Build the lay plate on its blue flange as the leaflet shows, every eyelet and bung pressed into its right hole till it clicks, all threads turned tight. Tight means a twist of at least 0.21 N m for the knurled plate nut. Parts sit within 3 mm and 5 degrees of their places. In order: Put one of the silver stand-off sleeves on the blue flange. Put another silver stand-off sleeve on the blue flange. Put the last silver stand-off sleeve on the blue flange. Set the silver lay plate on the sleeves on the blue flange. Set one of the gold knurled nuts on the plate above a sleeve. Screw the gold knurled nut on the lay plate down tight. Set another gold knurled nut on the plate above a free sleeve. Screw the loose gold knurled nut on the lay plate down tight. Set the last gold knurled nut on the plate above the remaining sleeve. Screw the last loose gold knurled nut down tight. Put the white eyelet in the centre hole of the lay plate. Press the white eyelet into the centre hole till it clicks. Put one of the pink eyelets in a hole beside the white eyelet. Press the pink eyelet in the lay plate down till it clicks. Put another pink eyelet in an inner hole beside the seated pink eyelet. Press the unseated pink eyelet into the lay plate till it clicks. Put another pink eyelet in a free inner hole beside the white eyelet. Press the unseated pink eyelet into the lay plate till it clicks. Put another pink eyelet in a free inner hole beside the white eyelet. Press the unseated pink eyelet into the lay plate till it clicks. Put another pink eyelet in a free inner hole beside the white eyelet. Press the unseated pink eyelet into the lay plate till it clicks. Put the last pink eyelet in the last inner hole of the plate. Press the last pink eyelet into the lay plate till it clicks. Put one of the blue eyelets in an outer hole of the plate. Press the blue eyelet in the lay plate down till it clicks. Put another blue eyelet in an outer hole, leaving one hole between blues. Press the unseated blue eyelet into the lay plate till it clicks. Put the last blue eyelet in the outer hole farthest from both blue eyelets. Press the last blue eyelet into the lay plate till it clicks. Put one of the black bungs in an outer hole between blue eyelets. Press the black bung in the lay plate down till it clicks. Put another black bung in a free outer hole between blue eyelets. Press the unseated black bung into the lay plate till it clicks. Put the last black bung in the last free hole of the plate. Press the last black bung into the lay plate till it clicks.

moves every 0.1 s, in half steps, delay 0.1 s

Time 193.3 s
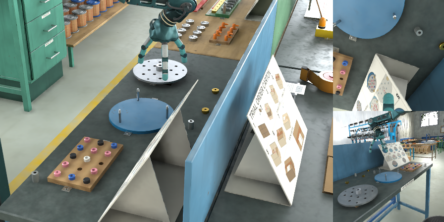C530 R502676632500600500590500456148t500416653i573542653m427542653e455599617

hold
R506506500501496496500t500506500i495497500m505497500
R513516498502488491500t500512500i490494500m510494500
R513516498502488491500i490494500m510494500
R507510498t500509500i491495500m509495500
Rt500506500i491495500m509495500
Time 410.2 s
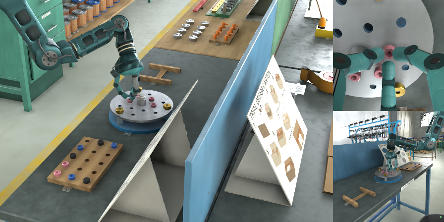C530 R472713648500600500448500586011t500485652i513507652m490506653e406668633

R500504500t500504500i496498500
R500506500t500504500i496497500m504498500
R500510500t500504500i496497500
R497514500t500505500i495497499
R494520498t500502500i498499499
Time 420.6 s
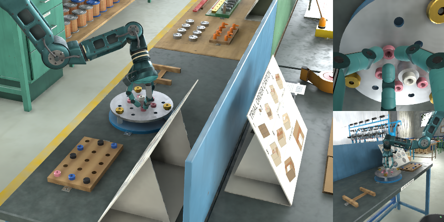C530 R485713633500600500453500588016t500484653i515509652m486508653e414666630

Rt500505500i496498500m505497500
R500502500t500505500i496498500m505497500
R500504500t500505500i496497500m505497500
R500504500t500505500i496497500m505497500
R500506500t500505500i495497500m504498499
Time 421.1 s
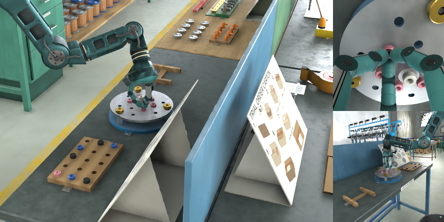C530 R485714633500600500453500588002t500491653i509505653m493504653e414666630

R500508500i495497500
R497514500t500505498i495497498m507496497
R493522499t500508496i492495495m510494495
R491530498m511494494
R489536498
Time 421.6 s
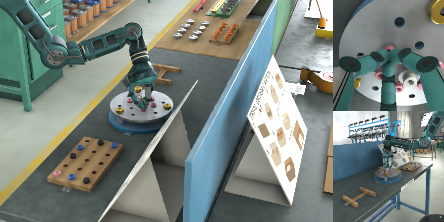C530 R485714633502600500453501588000t500492654i507504653m493504654e414666629

R489536498
Rt500508496
hold
hold
R496518499t500506496i494497496m508495495
R498500499t500498498i502501498m500500498
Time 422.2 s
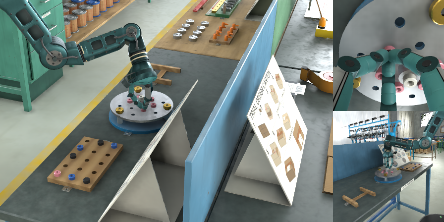C530 R485715633503600500453501588000t500492653i507504653m494504653e413666629

R500478500t500489499i510506499m490506499
R497458495t500486500i512507500m487507500
R477450472500502500500
R455456442500506500500
R439470421500508500500t500498500
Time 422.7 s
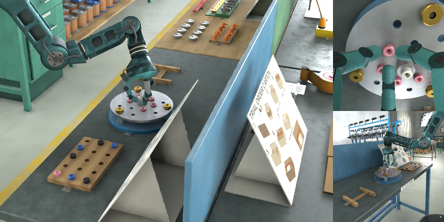C530 R482707630501600500454500589025t500479652i518510652m482510653e413666629

R436486412499508502500
R435496410500508503500
R435500410500508503500
R433500410499508502500
R431500411497508500500
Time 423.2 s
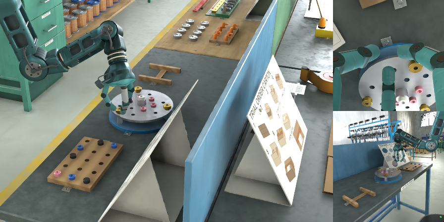C530 R466704607500600501461499592028t500478652i519511652m481511653e400672620

R434500411498508499500
R434502411500508500500
R434502411499508502500
R434500411499508502500
R434500411499508502500
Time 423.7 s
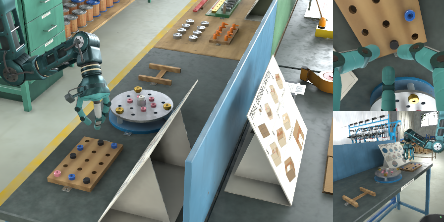C530 R448704584500600500467500595028t500478652i519511652m481511653e386674616

R433502410499508502500
R434508411497508500500
R436518412498508499500
R439536418500506500500
R447552427499506502500
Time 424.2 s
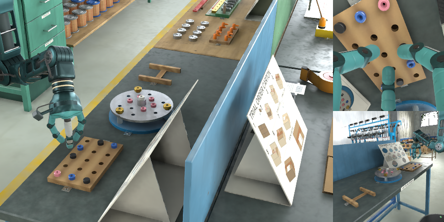C530 R432706561501600501474499597028t500478652i519511652m481511653e380675616

R464570450
R480580474
R494572492
R498552499
R502526501
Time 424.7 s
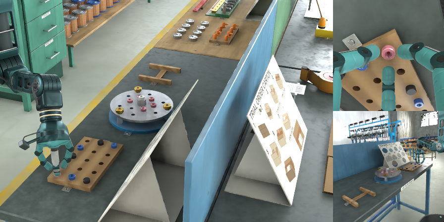C530 R425724552500600500476500597028t500478652i519511652m481511653e378675618

R502510501
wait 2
Rt500503500i498499500m502499500
Rt500505500i496498500m504497500
Rt500505500
Rt500505500i496498500m504497500
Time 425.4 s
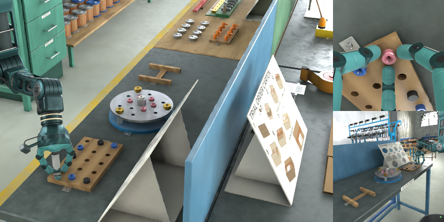C530 R425726552500600500476500597024t500480652i518510652m482510653e377675618

Rt500505500i496498500m504497500
Rt500503500i496497500m504497500
Rt500502498i497498498m503498498
Rt500507496i491495495m509495495
Rt500512494i485491491m515491491
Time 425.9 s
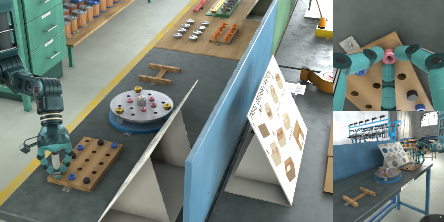C530 R425726552500600500476500597017t500484653i515509653m486508653e377675618

Rt500513493i484491490m516491490
R498496499t500512494
R498480499
R502456501500498500500m515491491
R508430512500492500500
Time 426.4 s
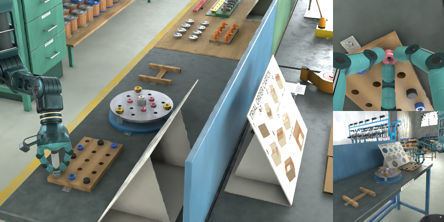C530 R425723552500600500476500597014t500486652i514508652m487508652e377675618

R518416529500486500500
R532428554500482500500
R545450576500480500500
R553472591502480501500
R555484595503480500500
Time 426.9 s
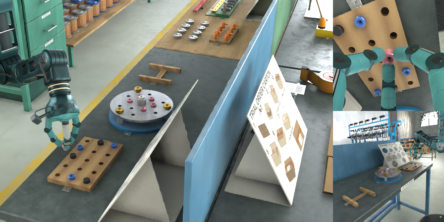C530 R432707564500600499463501593014t500486652i514508652m487508652e377675618

R556494597501480498500
R555500595501480498500
R556502594501480498500
R558500595503480500500
R558500595503480500500
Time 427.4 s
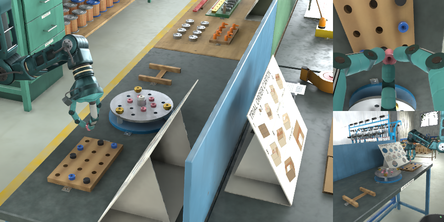C530 R446705589500600499447501585014t500486652i514508652m487508652e377675618

R558500595503480500500
R556500597501478498500
R555500595500478500500
R555502595500480500500
R556502594503482500500
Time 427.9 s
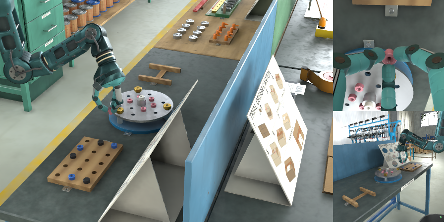C530 R461706613500600499432501573014t500486652i514508652m487508652e387674619

R556504594503488500500
R553506588
R542512571
R527514548
R513510525
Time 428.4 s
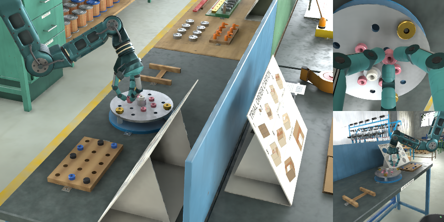C530 R473708635499600500427500568014t500486652i514508652m487508652e401671626

hold
hold
hold
hold
hold
R500514500
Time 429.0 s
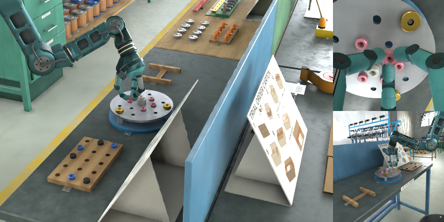C530 R474708637500600500427500568014t500486652i514508652m487508652e402670627

R500528500
R500532500
R500528500
R500524500
R500518500
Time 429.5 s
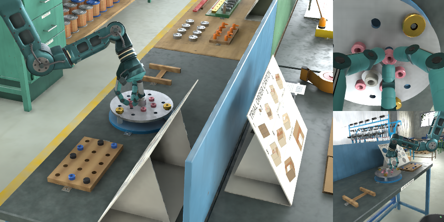C530 R474714637500600500427500568014t500486652i514508652m487508652e401671627

R500510500
hold
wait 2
Rt500506497i492495496m508496496
R500498500t500499500i499500500m501500500
Ri501500500m499500500
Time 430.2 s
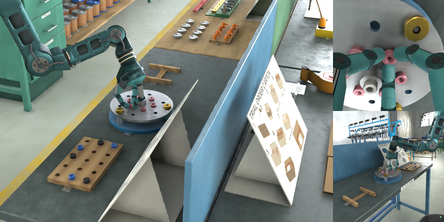C530 R474717637500600500427500568014t500485652i514508652m487508652e401671627

Rt500499500i501501500m499501500
R500498500t500498500i502501500m498501500
Rt500497500
R500498500t500495500i504502500m496502500
Ri503502500
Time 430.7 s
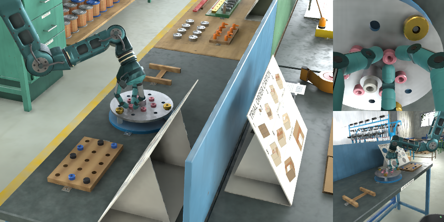C530 R474716637500600500427500568020t500482652i517510652m484509652e401671627

R500498500t500497500m497502500
Rt500498500
R500496500
R500494500
hold
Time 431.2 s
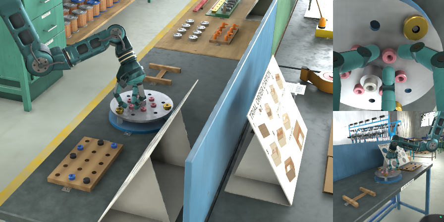C530 R474716637500600500427500568029t500478652i520511652m481511652e401671627

hold
hold
R498496499t500504500i496498500m504498500
R498490499
R498490499t500504500i496498500m504498500
R500494500t500504500i496498500m504497500
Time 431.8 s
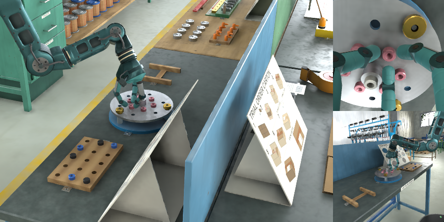C530 R474714637500600500427500568024t500480652i518510652m483510653e401671627

Rt500504500i496498500m504497500
R502498501t500504500i496498500m504497500
Rt500504500i496497500m505497500
R500500500t500504500i496497500m505497500
R500502500t500504500i496497500m505497500
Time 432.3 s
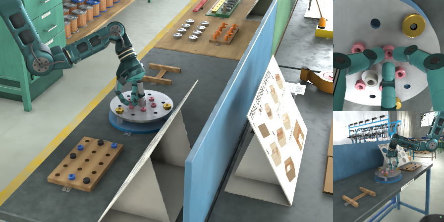C530 R474713637500600500427500568012t500486652i513507653m488507653e401671627

R500504500t500504501i495497500m505497500
R500506500t500504501i495497500m505497500
R498510499t500505500i495497500
R496514499t500502499i498499499m503499499
R493522499t500505497i493496496m507496496
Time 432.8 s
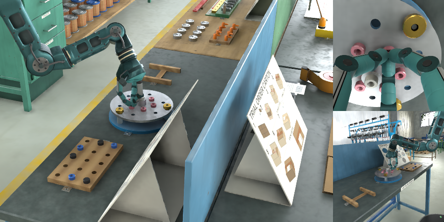C530 R474714637500600500427500568000t500491653i508504654m494504654e401671627

R491530498t500505497
R489536498t500505498
R490536496
Rt500507497i491495496m509495496
R490536496m510494496
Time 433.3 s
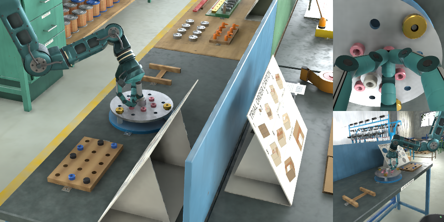C530 R474715637503600501427501568000t500492653i507504652m494504652e400671627

hold
R490532496
R494518498t500502498i496498497m504498497
R498500499t500493499i506503499m494503499
R501482498t500487500i512507500m488507500
R500462494t500487500m487507500
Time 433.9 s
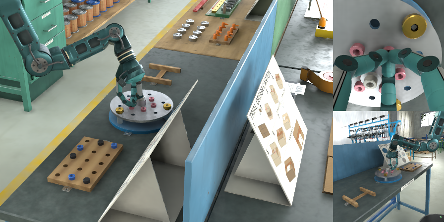C530 R474715637500600500427500568000t500491652i507504652m493504652e400671627

R492450469i509505501
R483452440500502500500
R480468416
R478486404
R477496398
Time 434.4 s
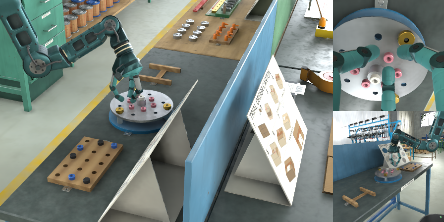C530 R472705626500600500428500569028t500478652i519511652m481511652e399672624

R476500397498502499500
R474508398
R475518401
R479540411499502502500
R483560425
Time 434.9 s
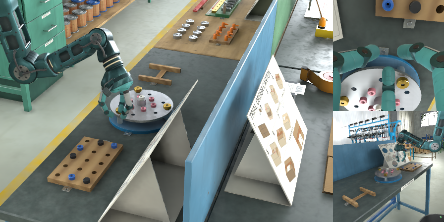C530 R466706600501600500428500570028t500478652i519511652m481511652e392673617

R489574451
R496576478
R497564495
R497546500
R500524500
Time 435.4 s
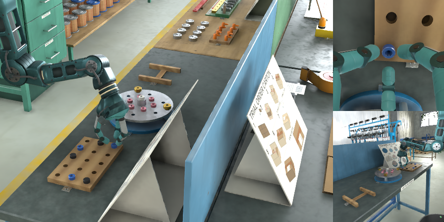C530 R463723589499600500429499570028t500478652i519511652m481511652e387674616

R502510501
hold
hold
Rt500502500i498499500m502499500
Rt500504500i496498500m504498500
hold
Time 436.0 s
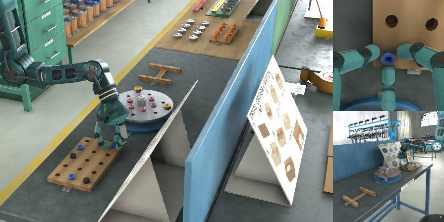C530 R463726589500600500429500570027t500479652i519511652m481511652e386674616

Rt500504500i499499500m504498500
Rt500504500i500500499m504498500
Rt500504500i501500499m504498500
Rt500501500i497498499m502499499
Rt500505497i491495497m507496496
Rt500509495i486492494m512493493
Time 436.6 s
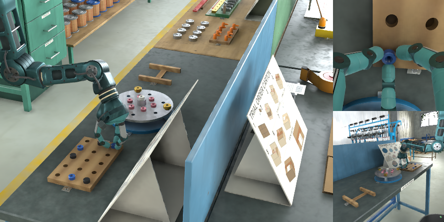C530 R463726589500600500429500570019t500483653i517510652m486508653e386674616

Rt500508496i490494495m510494494
R500496500i492495496
R500478500
R503456503
R513434519m509494495
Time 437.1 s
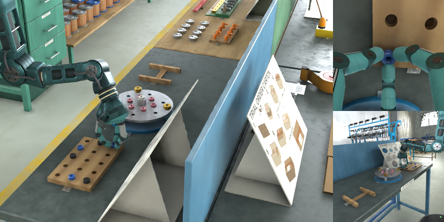C530 R463725589500600500429500570015t500484652i514508651m486508651e386674616

R527424539
R544440565t500508496i491495495m510494494
R557464584t500509495i490494494m511493493
R563484595t500508496i491495495m510493494
R563492595t500507497i492495496m509494496
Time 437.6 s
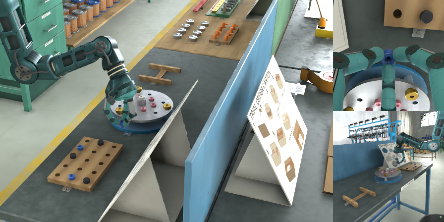C530 R471710601500600500429500570015t500484651i514508651m487508651e396673617

R563496595m508494496
R563498595m509494496
R563500595m509493495
R563500595t500508496i491495495m510493494
R563500595t500509496i491494495m510492494
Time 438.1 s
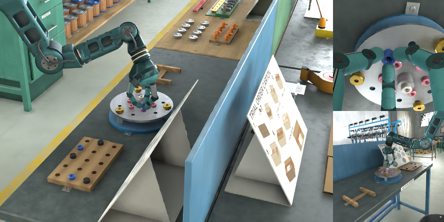C530 R488709626500600499429500570015t500484652i514508651m486508652e412667626

R560500592t500510495i489493494m512491493
R549500574t500511495i487492493m513490492
R534498553m513490492
R516498527i488492493m513490492
Ri488492493m513490492
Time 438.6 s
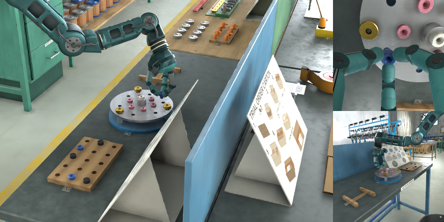C530 R501709646499600499429500570015t500484651i513508651m487508651e427656636

Ri488492493m513490492
R501500498501500498500i488492493m513490492
Ri488492493m513490492
Ri488492493m513490492
R500502500i488492493m512490492
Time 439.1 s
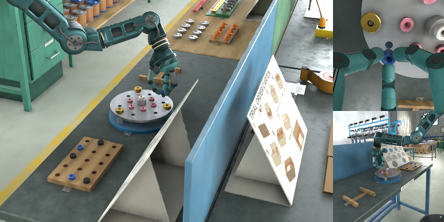C530 R502709648500600500429500570015t500484651i514508651m487508651e428656637

R499514502i488492493m512490492
R499526502i488492493m512490492
R499530502i488492493m512490492
R500526500i488492493m512489492
R500524500i488492493m512489492
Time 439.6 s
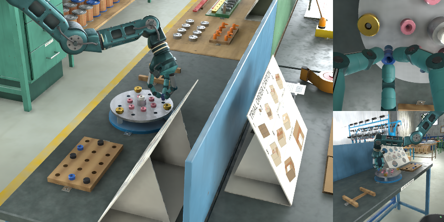C530 R502713648500600500429500570015t500484651i514508651m487508651e427656637

R500520500i488492493m512489492
Ri488492493m512489492
Ri488492493m512489492
Rt500509496i490493495m509490494
R500500500i490493495m509490494
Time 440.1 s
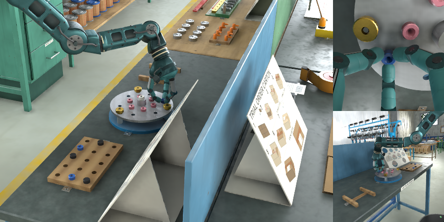C530 R502717648500600500429500570015t500484651i514508651m487508651e427656637

Rt500507497i493495496m507493496
Rt500503499i497498499m502497499
R500498500t500499500i500500499m499500500
R500496500t500499500i501501500
Rt500498499i502501499m499501499
